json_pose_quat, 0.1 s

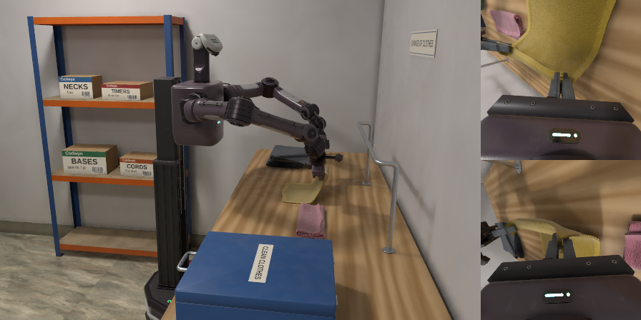R 603 -114 117, 14 63 -76, 0 -77 -64, 7. L 603 108 117, 14 -63 -76, 0 77 -64, 3. Base. Camera 596 -1942 674, -18 95 -26, 98 18 0
{"right": {"position": [0.603, -0.114, 0.117], "rotation": [0.340, -0.938, 0.025, -0.066], "gripper": 0.007}, "left": {"position": [0.603, 0.108, 0.117], "rotation": [0.066, -0.023, 0.938, -0.340], "gripper": 0.003}, "base": [0.000, 0.000, 0.000]}

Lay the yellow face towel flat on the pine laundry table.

{"right": {"position": [0.609, -0.114, 0.112], "gripper": 0.004}, "left": {"position": [0.610, 0.107, 0.112], "rotation": [0.065, -0.025, 0.938, -0.339]}}
